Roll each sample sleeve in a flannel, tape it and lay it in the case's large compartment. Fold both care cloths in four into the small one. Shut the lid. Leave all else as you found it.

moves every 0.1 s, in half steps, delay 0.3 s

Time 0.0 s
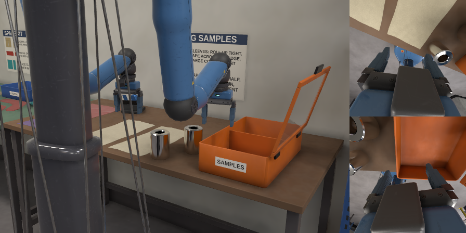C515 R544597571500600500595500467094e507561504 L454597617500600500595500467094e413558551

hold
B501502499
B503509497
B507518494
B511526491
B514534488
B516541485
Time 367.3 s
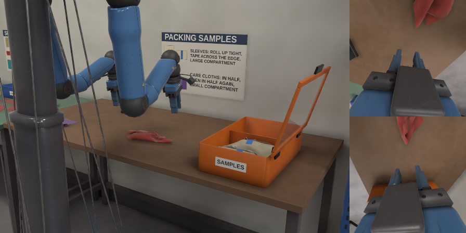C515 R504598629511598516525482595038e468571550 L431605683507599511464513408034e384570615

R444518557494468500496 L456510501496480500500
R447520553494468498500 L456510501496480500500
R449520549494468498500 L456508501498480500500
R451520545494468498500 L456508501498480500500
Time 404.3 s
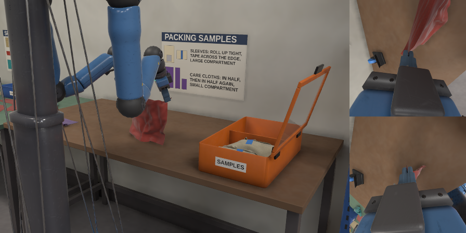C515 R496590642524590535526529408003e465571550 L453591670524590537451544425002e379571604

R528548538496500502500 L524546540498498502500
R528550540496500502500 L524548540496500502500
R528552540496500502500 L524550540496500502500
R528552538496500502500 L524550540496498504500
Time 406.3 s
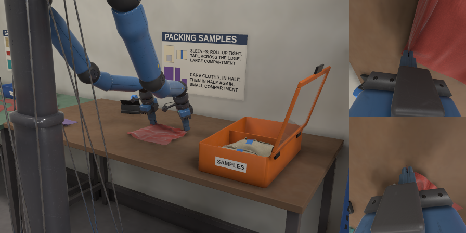C515 R519636676518595527524522406003e481556588 L475636704519594528448533421002e409557634

hold
R502502496498500498510 L498500502500500500510
R502502498498500498506 L498502504500500500506
hold
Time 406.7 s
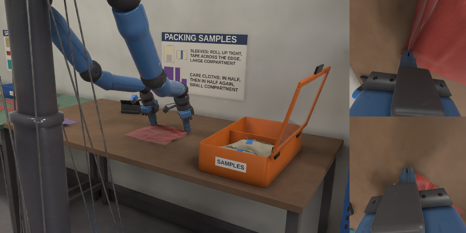C515 R520636677518595527524522406003e482554591 L476637705519594528448533421002e411555636

L498500502
hold
R500500500500500500497
hold
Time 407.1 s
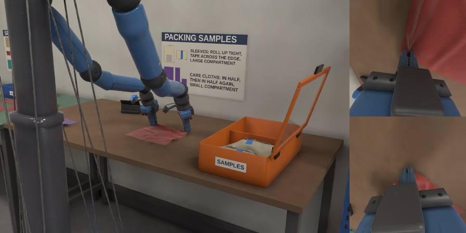C515 R520637677518595526524522405009e482554591 L476637705519594528448533421012e411555636

R500500500500500500506
hold
hold
hold
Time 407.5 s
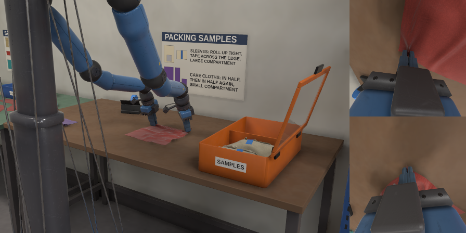C515 R520637677518595526524522405003e483554591 L476637705519594528448533421007e411555636

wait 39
R500498500500500500507 L500498500500500500508
R500496500
R502494500500500500514 L500496502500500500515
R502494498 L500492502
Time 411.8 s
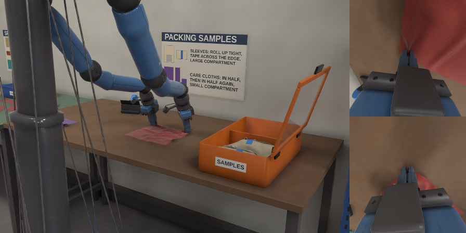C515 R520637677519595526524522405008e483554591 L476637705519594528448533421007e411555636

R504486498500500500509 L500484502500500502513
R506472500498500502500 L500472500498500502500
R506462500496500504506 L500460502496500502506
R506456500496500502500 L498456502
